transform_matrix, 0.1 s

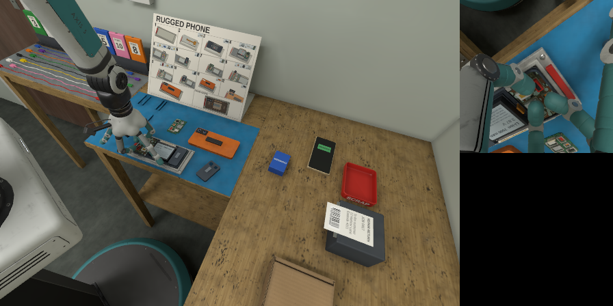R 382 173 31, 0 0 -100, 92 38 0, 16, tips 0 -16 133, 106 -35 135, 10 13 133, -10 13 132, -113 -36 129. Base. Camera 235 -355 604, 47 40 -79, 69 -72 4
matrix: -0.380 0.925 -0.001 0.382 0.925 0.380 -0.002 0.173 -0.002 -0.002 -1.000 0.031; gripper: 0.016; thumb: 0.000 -0.016 0.133; index: 0.106 -0.035 0.135; middle: 0.010 0.013 0.133; ring: -0.010 0.013 0.132; little: -0.113 -0.036 0.129
base: 0.000 0.000 0.000

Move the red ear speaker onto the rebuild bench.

matrix: -0.373 0.928 0.000 0.383 0.928 0.373 -0.002 0.174 -0.002 -0.001 -1.000 0.020; gripper: 0.017; index: 0.110 -0.036 0.131; middle: 0.010 0.014 0.132; little: -0.114 -0.037 0.129
